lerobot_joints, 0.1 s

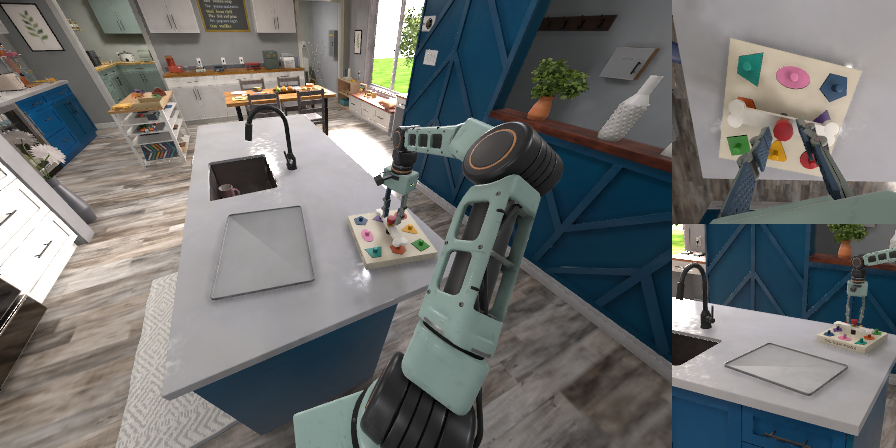R joints 52 48 47 75 -35 72 -118, 562 -258 119, 0 0 -100, 91 40 0, 45. Torso joints 405. Base. Head -16 41. Camera 1 112 630, 73 -20 -65, -27 -96 0
{"j1.pos": 52.4, "j2.pos": 48.2, "j3.pos": 46.8, "j4.pos": 74.5, "j5.pos": -35.1, "j6.pos": 71.6, "j7.pos": -118.4, "grip.pos": 33, "t1.pos": 404.9, "forward.pos": 0.0, "left.pos": 0.0, "turn_left.pos": 0.0, "pan.pos": -15.7, "tilt.pos": 40.8}

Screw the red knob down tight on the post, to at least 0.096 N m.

{"j1.pos": 51.2, "j2.pos": 47.3, "j3.pos": 44.2, "j4.pos": 74.5, "j5.pos": -32.8, "j6.pos": 70.9, "j7.pos": -105.5, "grip.pos": 23, "t1.pos": 404.6, "forward.pos": 0.0, "left.pos": -0.1, "turn_left.pos": 0.0, "pan.pos": -15.6, "tilt.pos": 40.8}
